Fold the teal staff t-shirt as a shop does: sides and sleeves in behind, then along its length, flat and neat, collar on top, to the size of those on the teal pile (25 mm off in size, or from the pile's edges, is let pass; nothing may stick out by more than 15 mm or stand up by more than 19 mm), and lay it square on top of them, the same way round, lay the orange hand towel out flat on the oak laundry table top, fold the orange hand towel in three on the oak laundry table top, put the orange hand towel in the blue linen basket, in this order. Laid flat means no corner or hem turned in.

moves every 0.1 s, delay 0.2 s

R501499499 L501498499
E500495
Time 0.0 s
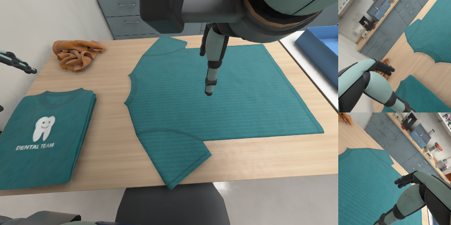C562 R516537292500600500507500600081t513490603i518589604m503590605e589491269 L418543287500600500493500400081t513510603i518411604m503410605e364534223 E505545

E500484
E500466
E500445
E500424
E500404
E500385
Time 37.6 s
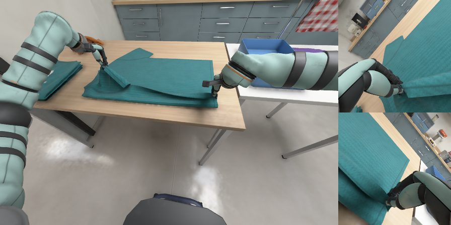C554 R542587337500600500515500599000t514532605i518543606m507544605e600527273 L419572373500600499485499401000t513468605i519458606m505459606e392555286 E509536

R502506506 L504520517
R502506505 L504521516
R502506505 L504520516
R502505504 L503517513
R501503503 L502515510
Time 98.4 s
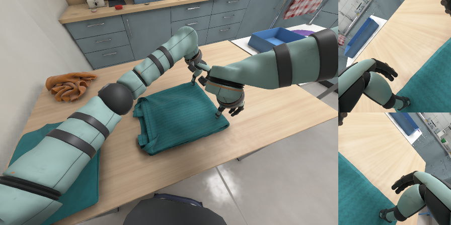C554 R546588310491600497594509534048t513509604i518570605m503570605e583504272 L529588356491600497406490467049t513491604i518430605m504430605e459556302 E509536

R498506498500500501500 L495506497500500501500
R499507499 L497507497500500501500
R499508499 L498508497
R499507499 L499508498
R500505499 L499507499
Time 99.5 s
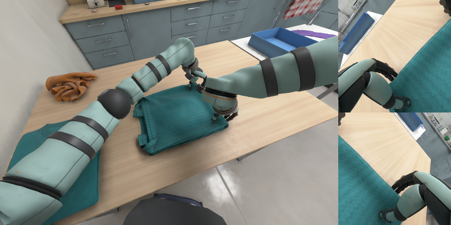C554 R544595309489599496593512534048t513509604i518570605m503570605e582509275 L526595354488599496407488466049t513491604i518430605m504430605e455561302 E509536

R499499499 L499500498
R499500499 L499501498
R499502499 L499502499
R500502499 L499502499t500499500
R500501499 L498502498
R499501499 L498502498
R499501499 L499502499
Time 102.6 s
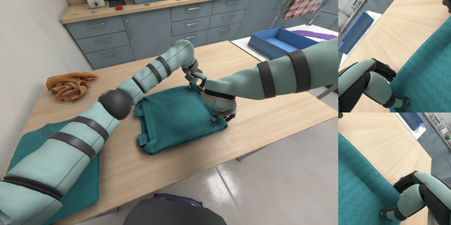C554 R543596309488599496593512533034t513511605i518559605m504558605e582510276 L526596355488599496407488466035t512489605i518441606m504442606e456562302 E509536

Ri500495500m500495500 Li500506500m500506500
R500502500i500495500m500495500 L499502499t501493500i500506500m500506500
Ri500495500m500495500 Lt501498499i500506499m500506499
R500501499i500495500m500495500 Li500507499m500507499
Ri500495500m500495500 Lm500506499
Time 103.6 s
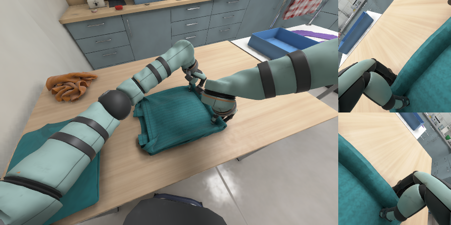C554 R543597309488599496593512533022t513510605i518546606m503544606e582510276 L526597354488599496407487466021t512490604i518456606m504457606e455562302 E509536

Rt500509500i499496499m500498499 Lt501486499i499506497m500504497
Rt501521497i498490496m501495497 Lt502473496i498512495m500507496
Rt502533492i498484492m501491495 Lt504463490i497517491m501510493
R500501500t503537488i498480489m501489493 Lt504464489i498517491m501510494
Rt503533489m501490495 Lt504466489i497515491m502509495
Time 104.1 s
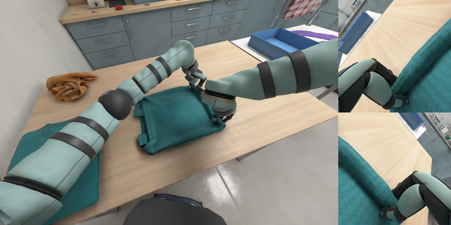C554 R543597309488599496593512533017t513511605i517541605m504540605e583510277 L526597354488599496407487466014t512488604i518462604m503461605e456562302 E509536

R501503501i498485491 L500504501t504467489
Rt503532488 L500503501t504467488
Rt503533488 Lt504466487
R501502500t503534487 Lt504466487
hold
Ri497484490 L500503500
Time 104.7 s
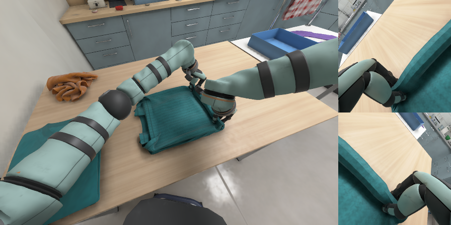C554 R543596310488599496593512534004t514519604i517535603m503535604e583510277 L526597355488599496407487466004t512481604i517465603m503464604e456562303 E509536

Lt504466487
hold
Rt503534487
R502502501
hold
R501502500 L500502500
L500503500
Li497515490
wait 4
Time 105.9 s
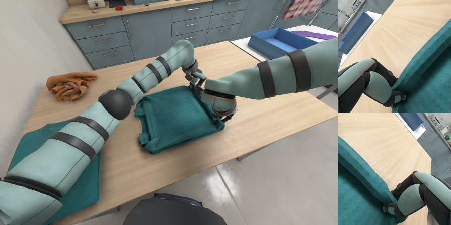C554 R543596310488599496593512533003t514519604i517535603m503535604e583510277 L526596355488599496407487466004t512481604i517465603m503464604e456562302 E509536

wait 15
R500499499 L500499500
R498496499 L501496500500500499500
R498491499499500499500 L500492500
R498486498500500499500 L498486499
R497482497501500499500 L497482497501501498500
R496480497500500498500 L497479497
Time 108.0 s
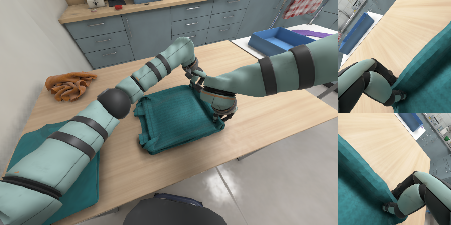C554 R543593309489599496594512533003t514520604i517536603m503536604e581508275 L526594354488599496407488466003t513480604i518464603m503464604e455561302 E509536

R496477498500500498500 L496476498500500498500
R497474498501500498500 L496474498500500498500
R497473498 L496473497501500498500
R496473498500500498500t502533487 L497472497
R497473498500500497500 L497472498500500498500
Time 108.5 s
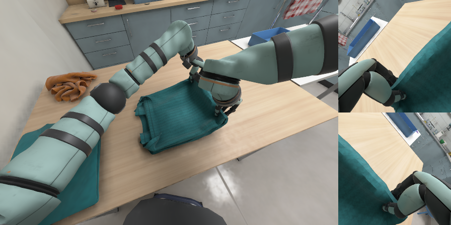C554 R541581308492600497594508534003t514520604i517536603m503536604e580501272 L525582354492600497406492467003t513480604i518464603m503464604e453557303 E509536

R497473498501500497500 L497472498501500497500
R497472499501500497500 L497473498501500497500
R497472498501500497500 L497473498501500497500
R497473498501500497500 L496473498501500497500
R497473498501500497500 L496472498501500497500
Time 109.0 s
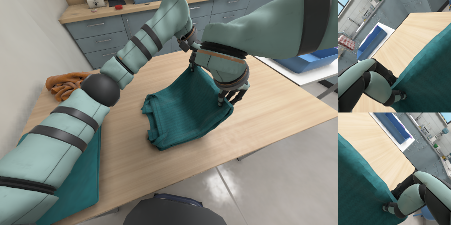C554 R540566308497600498594503534003t514521604i518536603m503536604e577492266 L523567353497600499406497466003t513480604i518464603m503464604e451550304 E509536

R497472498501500496500 L497472497501500496500
R497472499502500496500 L497472497501500496500
R497472499502499496500 L495471498502499496500
R498471499502498495500e494494494 L494471498502498495500
R498471499502498494500e495495495 L494471498502498495500
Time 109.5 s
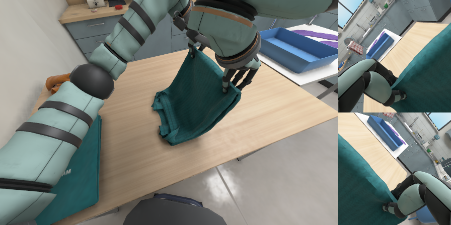C554 R538551307504600501594496534003t514521604i518536603m503536604e573484259 L522552353504600501406504466003t513480604i518464603m503464604e449543305 E509536

R499472499502498494500e493494495 L494472498502498495500
R498473500502497495500e494494495 L494473497502497494500
R498475500502497495500e495496496 L494474497502497494500
R499476500502497494500e495496496 L493476498502496495500
R500478500503496494500e495495495 L493478498502495495500
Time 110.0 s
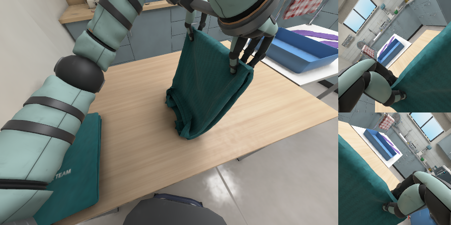C554 R538536308513599505591486538003t514521604i518537604m503536604e570479255 L519536352514599506409515462003t513480604i518464603m503464604e445538305 E509536

R501479502503494494500e497496495 L492479497503495494500
R502480502503493493500e500498497 L491479497503494493500
R502480503503492493500 L490480497503492493500
R503480504504491494500 L490481497504491494500
R503482505504491494500e506500498 L490482497504491494500
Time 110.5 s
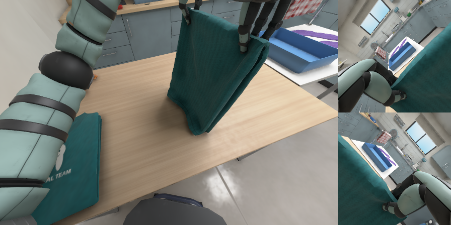C554 R538525310524596513584473546003t514521604i518537604m503536604e568476251 L515525352524596513416527454003t512479604i518464603m503463604e439536305 E509536

R503483506504490494500e508503501 L490483496504491494500
R503485506504490494500e508502500 L490484496504490494500
R502486506505491495500 L489486497503490495500
R501488506505491495500 L490487496504491495500
R501489506504491495500 L490489496504492496500
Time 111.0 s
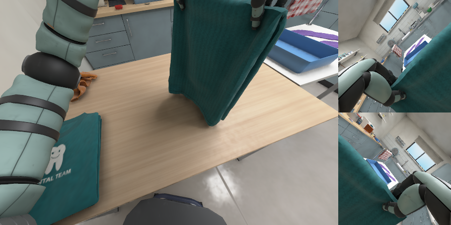C554 R540516314531592525571460558003t515521604i518537604m503536604e571475248 L509516351531592525429540442003t512479604i518464603m503463605e431535304 E509536

R501489507504491496500 L489490497504491496500
R500491508504491496500 L490490497504491496500
R500491508505491496500 L490490496504491497500
R500491508505491497500 L489491496504491497500
R499492508504490497500 L489491497505491497500
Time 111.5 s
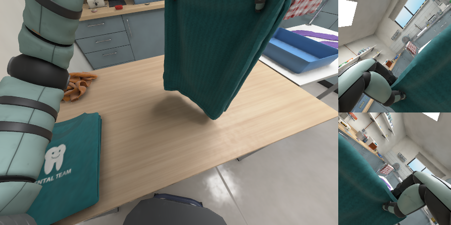C554 R540510319534586537556450566003t515522604i518537604m503536604e575475247 L503511350533586538444550434003t512479604i518464603m503463605e425535303 E509536

R499492509505490497500 L491492497505491497500
R500493510505491497500 L492493496504491497500
R501494510504491497500 L492494496504490497500
R502494510504490498500t501532487 L493494497504490498500
R502495510504490498500 L495494496504490498500
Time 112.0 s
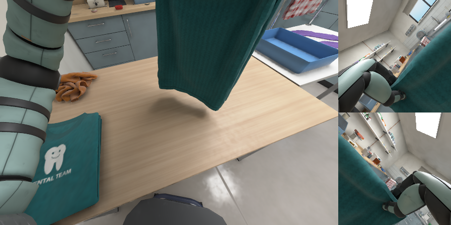C554 R539507325531581550541441570002t515522604i518537604m503536604e580477247 L498507349530581551459559430003t511479604i518464603m503463605e420534302 E509536

R503495511505490498500 L496495495504490498500
R503495511505490499500 L495495496504490499500
R502496511504490499500 L496496496504490499500
R502496510503490499500 L497496495504491499500
R502496509503491499500 L497496495503492499500
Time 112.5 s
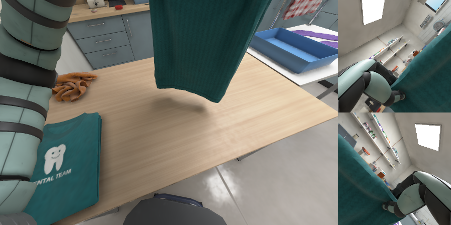C554 R540504333522575562525434571002t516522604i518538604m503536604e588482248 L494505348522575562476566429003t511479604i518464603m503463605e420532301 E509536

R501497508503492499500 L497496496502492500500
R501498507503493499500 L498497496502493500500
R501497506503494500500 L499498496502494499500
R500498504502496500500 L499498497502496499500
R500498502501497500500 L499498497501497500500
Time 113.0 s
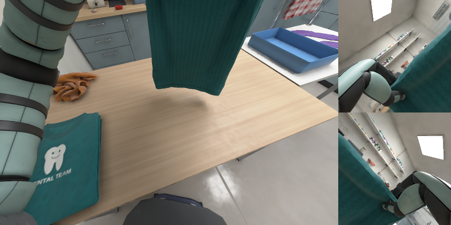C554 R540504338514572568512430571002t516522604i518538604m503536604e594487250 L493504347513572569487570430003t511479604i518464603m503463605e422530302 E509536

hold
hold
hold
hold
hold
hold
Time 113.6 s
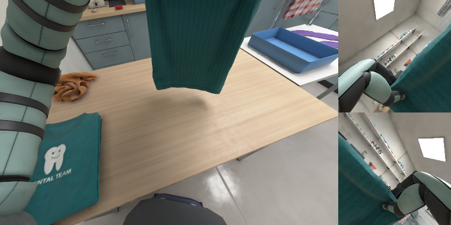C554 R540503340511571570510430570002t516522604i518538604m503536604e596489250 L492503347511571570490571430003t511479604i518464603m503463605e423530302 E509536

R499498498
hold
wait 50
R500498501 L499497501
R499498504501501500500 L499497505500501500500
R498497506501502501500 L499496509500502500500
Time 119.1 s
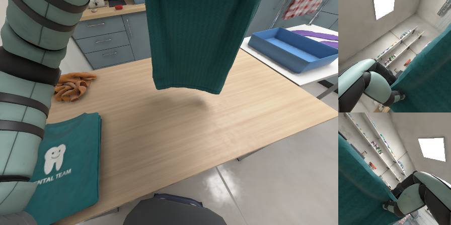C554 R540503340511571570510430570002t516522604i518538604m503536604e596489250 L492503347511571570490571430003t511479604i518464603m503463605e423530302 E509536

R498495508500503500500 L498496513501503500500
R497494511500503500500 L498495516501504500500
R496494513501504500500 L498494519500504500500
R497494514501505500500 L498494521500504500500
R497494514500505500500 L498494522501505500500
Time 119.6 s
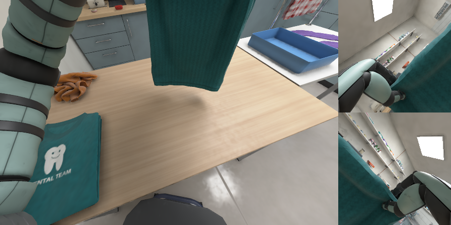C554 R539502345514571569514429570002t516522604i518538604m503536604e592488253 L492502355514571569486571431003t511479604i518464603m503463605e422531302 E509536

R496494514500504500500 L498494522501505500500
R496494514501504500500 L498494521501505499500
R497494514501505500500 L498494521501505499500
R497494514501505500500 L498494522500504500500
R496494514501504500500 L499493521500504500500
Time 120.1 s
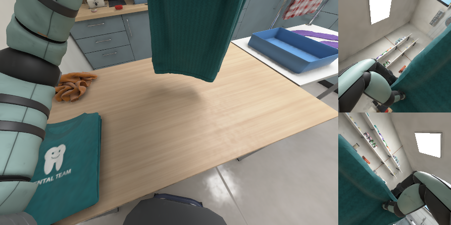C554 R537500354520571568520429568002t516522604i518538604m503536604e583487259 L491500368520571568480571432003t511479604i518464603m503463605e423531302 E509536

R496494513500504500500 L499494520501505500500
R497494511500504500500 L499494517501504500500
R498495509501503500500 L499495513501503500500
R499496506501502500500 L500496509501502500500
R500497503 L501496506
